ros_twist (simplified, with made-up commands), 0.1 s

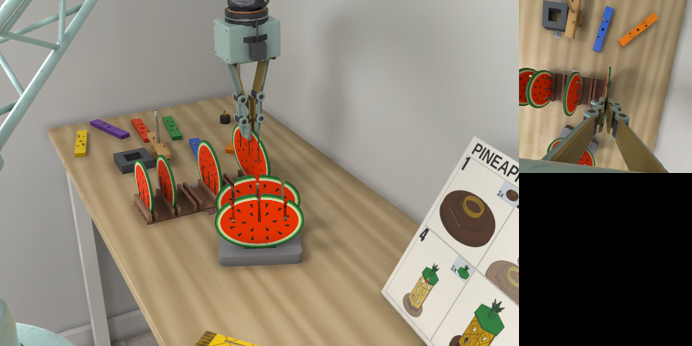R 774 -658 147, 0 0 -100, -1 -100 0, 4. Base. Camera -503 -76 737, 81 -38 -45, -44 -90 -2

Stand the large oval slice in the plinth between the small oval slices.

twist: {linear: {x: 0.000, y: 0.000, z: 0.040}, angular: {x: 0.00, y: 0.00, z: 0.00}}
gripper: {position: 0.000}
cmd_vel: {linear: {x: 0.000, y: 0.000}, angular: {z: 0.00}}
